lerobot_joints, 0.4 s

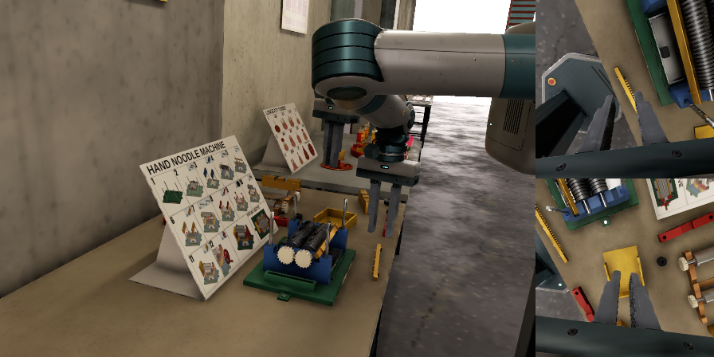R joints 103 45 -109 127 -90 77 -146, 485 -206 209, 2 0 -100, 72 -69 1, 14. L joints 92 14 -113 132 -104 72 2, 367 23 113, 0 1 -100, 88 -47 -1, 30. Torso joints 768. Base. Camera 540 984 483, 10 -96 -27, -99 -11 5
{"right_j1.pos": 102.9, "right_j2.pos": 45.4, "right_j3.pos": -108.9, "right_j4.pos": 127.3, "right_j5.pos": -90.0, "right_j6.pos": 76.7, "right_j7.pos": -145.8, "right_grip.pos": 11, "left_j1.pos": 92.0, "left_j2.pos": 13.9, "left_j3.pos": -113.3, "left_j4.pos": 131.8, "left_j5.pos": -104.1, "left_j6.pos": 72.3, "left_j7.pos": 1.9, "left_grip.pos": 23, "t1.pos": 768.3, "forward.pos": 0.0, "left.pos": 0.0, "turn_left.pos": 0.0}

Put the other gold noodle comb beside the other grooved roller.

{"right_j1.pos": 104.2, "right_j2.pos": 51.1, "right_j3.pos": -109.8, "right_j4.pos": 126.2, "right_j5.pos": -87.7, "right_j6.pos": 77.9, "right_j7.pos": -148.6, "right_grip.pos": 11, "left_j1.pos": 85.2, "left_j2.pos": 1.4, "left_j3.pos": -110.2, "left_j4.pos": 123.4, "left_j5.pos": -105.7, "left_j6.pos": 76.2, "left_j7.pos": 29.1, "left_grip.pos": 23, "t1.pos": 767.7, "forward.pos": 0.0, "left.pos": 0.0, "turn_left.pos": 0.0}
